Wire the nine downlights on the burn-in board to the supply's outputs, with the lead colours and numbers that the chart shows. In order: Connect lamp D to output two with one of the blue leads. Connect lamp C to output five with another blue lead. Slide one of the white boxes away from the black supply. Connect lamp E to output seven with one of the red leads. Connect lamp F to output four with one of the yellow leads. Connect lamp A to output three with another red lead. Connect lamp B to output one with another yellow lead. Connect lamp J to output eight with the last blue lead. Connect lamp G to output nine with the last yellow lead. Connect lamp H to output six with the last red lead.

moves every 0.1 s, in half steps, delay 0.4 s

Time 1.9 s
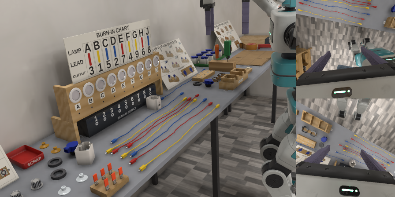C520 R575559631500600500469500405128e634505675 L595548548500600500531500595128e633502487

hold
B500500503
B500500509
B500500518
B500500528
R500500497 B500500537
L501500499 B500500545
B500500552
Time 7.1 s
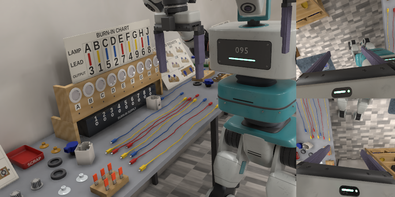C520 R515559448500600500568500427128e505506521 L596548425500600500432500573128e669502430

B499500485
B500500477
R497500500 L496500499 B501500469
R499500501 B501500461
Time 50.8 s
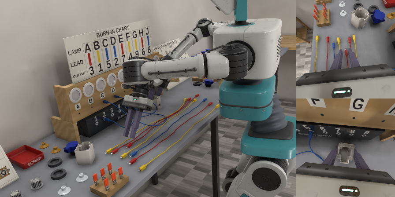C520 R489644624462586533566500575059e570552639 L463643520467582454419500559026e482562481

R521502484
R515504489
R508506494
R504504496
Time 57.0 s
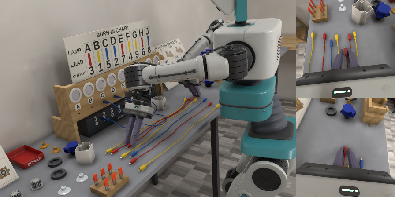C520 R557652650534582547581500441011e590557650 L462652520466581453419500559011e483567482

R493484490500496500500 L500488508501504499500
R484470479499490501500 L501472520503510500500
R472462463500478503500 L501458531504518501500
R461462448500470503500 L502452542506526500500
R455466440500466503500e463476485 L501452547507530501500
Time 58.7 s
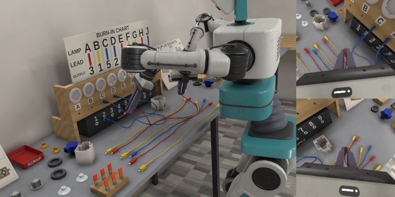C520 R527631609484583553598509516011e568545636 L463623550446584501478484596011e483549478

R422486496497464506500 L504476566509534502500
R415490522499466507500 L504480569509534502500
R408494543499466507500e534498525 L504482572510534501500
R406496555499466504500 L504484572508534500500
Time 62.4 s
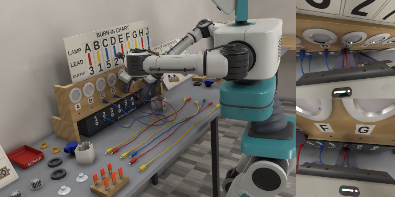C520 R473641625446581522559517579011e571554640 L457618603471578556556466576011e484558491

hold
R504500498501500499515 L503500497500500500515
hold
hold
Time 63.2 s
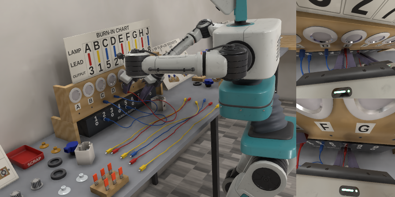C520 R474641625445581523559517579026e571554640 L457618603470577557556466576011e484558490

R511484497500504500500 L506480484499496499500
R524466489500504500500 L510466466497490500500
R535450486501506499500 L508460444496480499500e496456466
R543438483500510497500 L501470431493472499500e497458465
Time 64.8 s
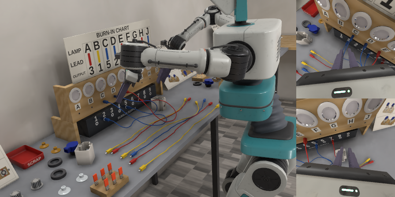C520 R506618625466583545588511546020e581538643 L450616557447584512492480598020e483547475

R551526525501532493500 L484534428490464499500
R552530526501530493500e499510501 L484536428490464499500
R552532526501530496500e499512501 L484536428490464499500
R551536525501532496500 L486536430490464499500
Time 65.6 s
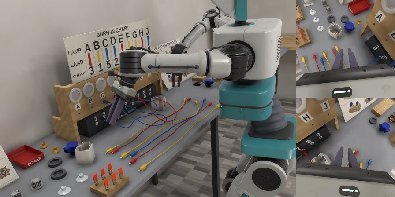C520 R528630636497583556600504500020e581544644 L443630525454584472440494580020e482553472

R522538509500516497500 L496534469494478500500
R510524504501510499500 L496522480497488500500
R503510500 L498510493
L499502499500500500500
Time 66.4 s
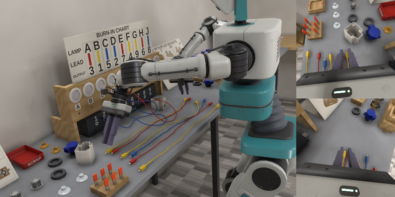C520 R538643641515582556597500474020e579552645 L440643510467582454419500559020e481561473

R504528528500504500500 L487528493
R504528517 L491528498499502501500
R502526507 L497526500
R500522503e494508497 L500522500
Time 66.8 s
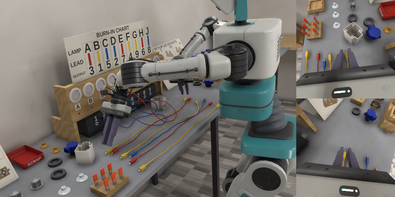C520 R539645644516582555596500473020e581553645 L439645509466582454419500559020e482562473

R498512496e493502496 L501512501
R495504490e493498496 L503504503e501494501
R495500482 L505500510
R493500475 L508500515
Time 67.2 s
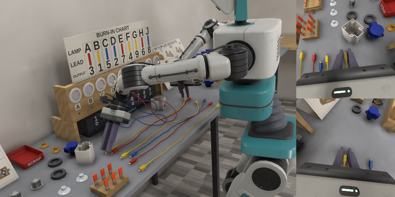C520 R539651647516582555596500472020e580556645 L438651509465581453420500560020e482565475

R493502472 L511502515501500499500
R492500473 L511502515
R494500480 L509502511
R497500489 L506502505
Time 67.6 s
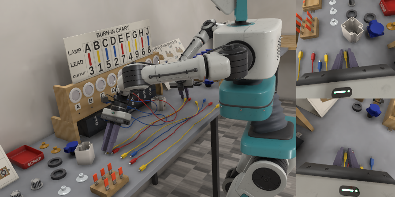C520 R538652643516582556596500472020e577556644 L439651510465581453420500560020e482565476

L503504503
R500500497
L501502501
R500500500499500499480 L501502501500500500480
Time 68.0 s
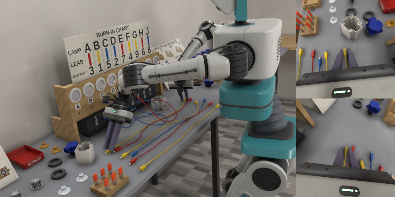C520 R537652639516582556596500472020e574557642 L440651512466582454420500560020e482565478

hold
hold
hold
hold
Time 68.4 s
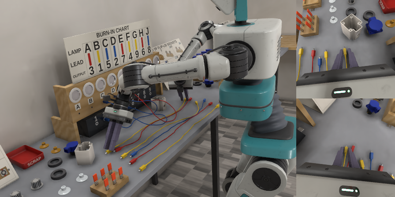C520 R537652638516582555596500472020e574557642 L440651512466582454420500560020e482565478

hold
hold
hold
R497490494500498503500 L502488510500504500500
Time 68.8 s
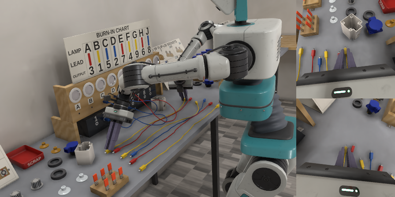C520 R537652638516582555596499472011e574557642 L441651513465581454420500560011e482565478

R494478489500496503500 L507470522500510500500
R488466481499490504500 L511452535500520500500
R483462471497482506500 L517444543500528500500
R477460463498478509500 L520440543500534500500
R474460457498476509500 L522442544500536500500
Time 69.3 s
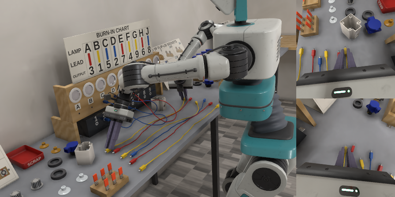C520 R536649637514582555596501474011e575555643 L441648515464582455422500563011e482563478

R473462456498474509500e498472496 L522444544500536500500
R473464456496474510500e500470494 L523444543500534500500
R474466454496474510500 L523446543500534500500
R474466454498474509500 L524446544499536499500
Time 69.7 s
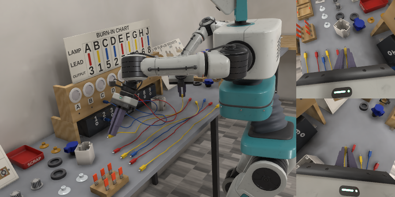C520 R531641629501584555599506489011e576550642 L446636525453582466441500580011e482555477

R474464454498474509500 L522448547499536499500
R473464453496474510500 L522452550500536500500
R473466453496474510500 L521456554500536500500
R474466454496474510500 L517462559500536500500
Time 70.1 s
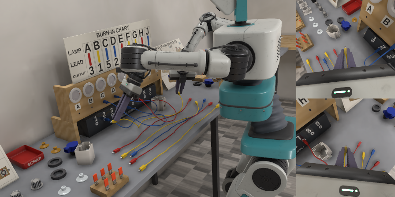C520 R526634620486584552599513507011e575546642 L450625533446581478461500592011e482550476

R471464457496472510500 L513470563501536499500
R467466462496472510500 L511476570501536499500
R461468472496474510500 L509480576500536500500
R452470481496474510500 L505486580501536501500
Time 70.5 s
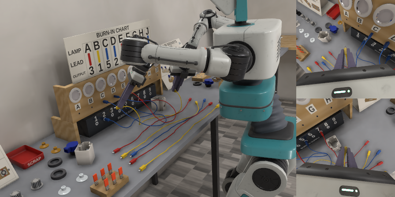C520 R520625609467584544593521528011e575541640 L455614547442581495492501600011e484542477

R443472491496474510500 L505490583501536501500
R436474501496474510500e523494510 L504494585501538501500
R430478514496476510500 L504496585503538500500
R425482526498476509500 L503502582501536499500
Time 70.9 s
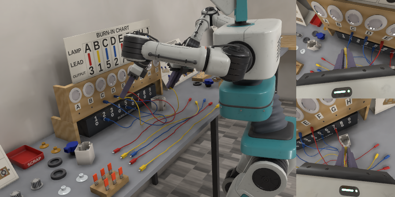C520 R511617602453582534584529546011e578539641 L457609563443582511519501598011e485541482

R423488530498476509500 L501532569500532500500
R426492533496478510500 L497566554501526501500
R429502533498480509500 L491592530501518501500
R435512532498484509500 L491600510501510501500
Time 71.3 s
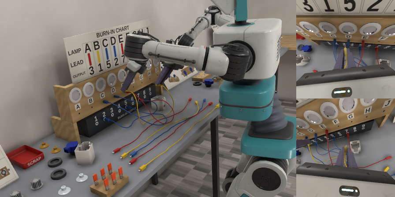C520 R496613604443579522572535560011e582539643 L457608582449582526546500589011e486543490

R450522525497488506500 L490594499500506500500
R467528521499490504500e494514500 L488578495
R478526515500494503500 L490560493
R485520511499496501500 L491542492
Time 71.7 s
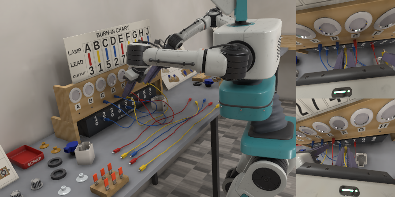C520 R480613611436576511559540570011e583543645 L456626590453581533559501581011e486554494

R492512506 L496522496
R497504503 L499506499
hold
hold
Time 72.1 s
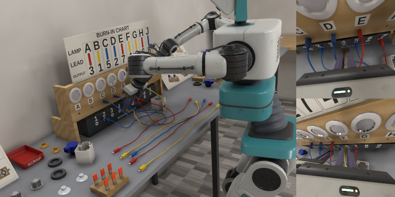C520 R474618615434574507555542573011e582546645 L454640588453582534560501580011e486561494

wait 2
R496500502501498501500 L494500503503500500500
R492500503 L490500505
R489500506 L489500506
R489500506 L492500509
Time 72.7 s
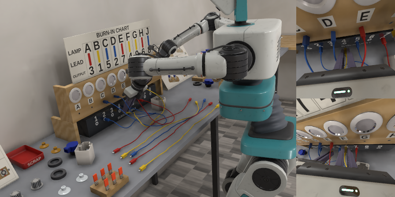C520 R474618615434574507555542572011e582546645 L454641588453582534560501580011e486562494

R490500507 L492500509
R490500507 L489500509
R489498509 L489500509
R486500509 L485500511
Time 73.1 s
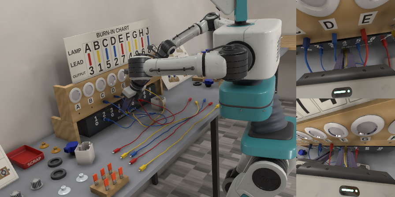C520 R471618616433574506554542573011e581547645 L451641590454581535559500580011e486562495

R481500512 L482500513
R479500514 L478500515
R478500515 L477502517
R478500515 L481502515
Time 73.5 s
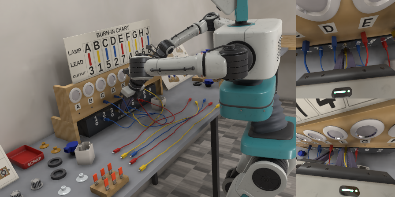C520 R470618618434575506554542573011e580547644 L450641591454582534559500580011e487563497

hold
hold
hold
R489500506 L486502509
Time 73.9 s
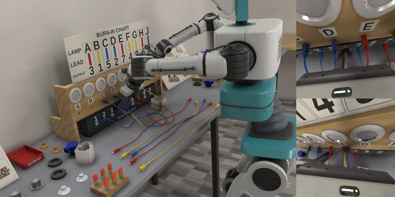C520 R469618619434575506554542573011e579547643 L449641592455583533559500581011e487563498

R494500503 L493502505
R499500499 L497502500
R503500497 L501502499
R503500497 L501500499
L501500499
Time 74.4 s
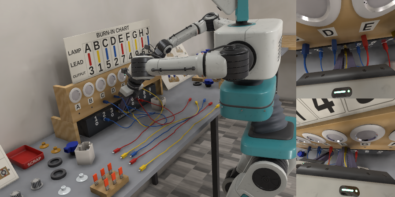C520 R469618619434575506554542573011e579547644 L449641592455582534559500580011e487563497

hold
hold
R503500497500500500515 L501500499500500500515
hold
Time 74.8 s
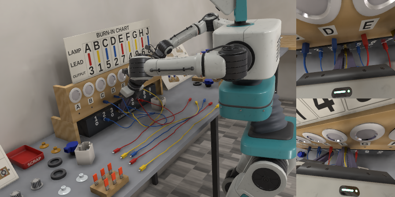C520 R469618619433574507554542573011e579547644 L449641592453581535560500580011e486563497

hold
hold
hold
hold
R506494500 L504492496500498500500
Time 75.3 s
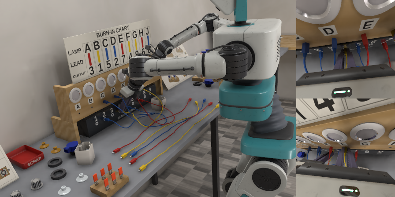C520 R469619618433574507554542573019e580547644 L449641592453581535560500580012e486563496

R514484499499502499500 L512476490500496500500
R530472500500508497500 L525454479500492500500
R548464501501514496500 L537434469500488500500
R561472505503518494500 L542422460500484500500
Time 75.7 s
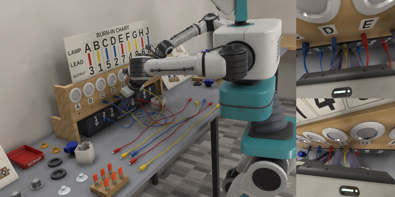C520 R470618618433574507554542573026e580547644 L450640591453581535559500581026e486562496

R564492513504524490500e521476503 L545416457500480500500
R564508519502530489500 L536426449499474499500
R562518519502532489500 L520448437499468499500
R560524520504530487500 L503472429499464499500e501468482
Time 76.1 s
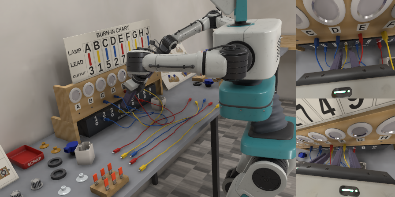C520 R479611618436576513561540568026e586543646 L457627585450581531552499585026e485554491

R559524519504530487500 L489490430499462499500e499482483
R559524519502530489500 L482502431499460499500
R557526517502530489500 L480506433499462499500
R559526519504530487500 L480508433500462500500
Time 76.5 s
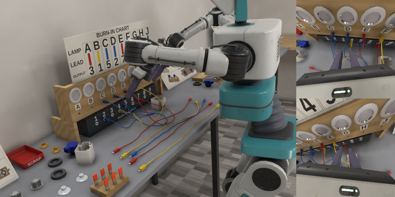C520 R493614623447580528578533553026e587540646 L462615571445581519532499595026e485545486

R559526519504530487500 L482510431500462500500
R559526516502530489500 L482516431499462499500
R559528516502530489500 L482520431499462499500
R557528517505530488500 L482526431500462500500
